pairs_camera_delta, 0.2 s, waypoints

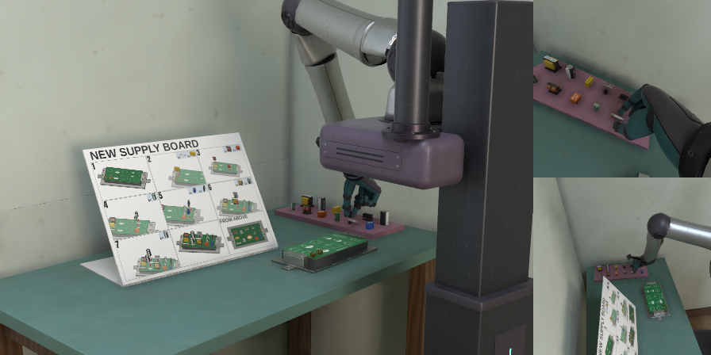R 220 85 1905, -22 89 41, 72 -14 68, 7, tips 15 31 125, 15 63 126, 6 44 74, -10 40 66, -21 39 60. Base. Camera 513, 0 -98 -20

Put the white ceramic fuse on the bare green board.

position x=+1 y=+2 z=+1 grip=-1 thumb thumb_x=+0 thumb_y=+0 thumb_z=+0 index index_x=+0 index_y=+0 index_z=+0 middle middle_x=+0 middle_y=+0 middle_z=+0 ring ring_x=+0 ring_y=+0 ring_z=+0 little little_x=+0 little_y=+0 little_z=+0 | base forward=+0 left=+0 turn_left=+0.0
